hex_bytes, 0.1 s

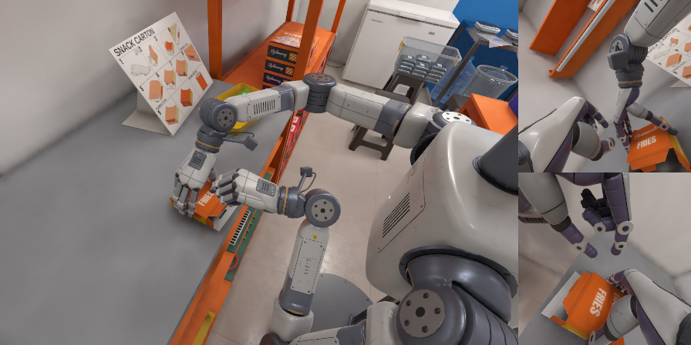R -90 539 401, 0 100 0, -45 0 -90, 96, tips 15 -13 123, 21 103 125, 4 101 126, -13 101 122, -28 96 106. L -38 451 348, -75 66 11, 64 75 -15, 10, tips 15 -29 125, 15 -64 125, 6 -43 74, -10 -40 66, -22 -39 60. Base. Camera 579, 8 72 68, 99 -11 0

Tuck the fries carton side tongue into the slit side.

8677588017FE7FA7D51C48008008008008008008008008008008008008008008008338EB7DC8DF83A806E50800800800800800800800800800800800800800800800800800800
